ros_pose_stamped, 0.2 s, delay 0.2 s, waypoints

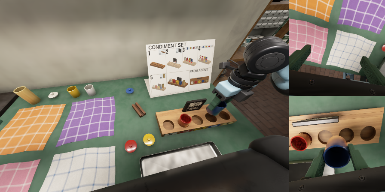R 374 -357 144, 0 -1 -100, 11 -99 1, 49. L 359 330 280, -1 0 -100, 0 -100 0, 110. Base. Head -12 48. Camera 206 -16 462, 65 -14 -74, -21 -98 0
right_pose: {position: {x: 0.3740, y: -0.3574, z: 0.1442}, orientation: {x: 0.999, y: 0.054, z: 0.002, w: 0.005}}
right_gripper: {position: 0.0490}
left_pose: {position: {x: 0.3590, y: 0.3304, z: 0.2800}, orientation: {x: -1.000, y: -0.001, z: 0.004, w: 0.001}}
left_gripper: {position: 0.1100}
base: {forward: 0.0000, left: 0.0000, turn_left: 0.000}
head: {pan: -0.209, tilt: 0.840}

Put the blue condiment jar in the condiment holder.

right_pose: {position: {x: 0.3716, y: -0.3926, z: 0.1192}, orientation: {x: 0.999, y: 0.051, z: 0.002, w: 0.007}}
right_gripper: {position: 0.0451}
left_pose: {position: {x: 0.3594, y: 0.3304, z: 0.2790}, orientation: {x: -1.000, y: 0.000, z: 0.000, w: 0.000}}
base: {forward: -0.0003, left: 0.0006, turn_left: 0.000}
